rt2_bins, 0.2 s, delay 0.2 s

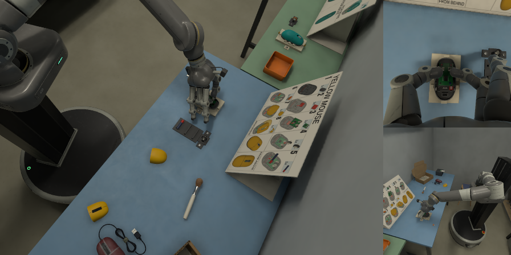R 693 179 44, 46 -19 -87, -31 -95 4, 14, tips 0 -21 158, 30 101 173, 0 16 161, -30 100 174. Camera 660 -359 861, -2 44 -90, 97 22 9

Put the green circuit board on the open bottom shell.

0 127 128 127 128 128 128 255 128 128 128 128 128 128 128 128 128 128 128 128
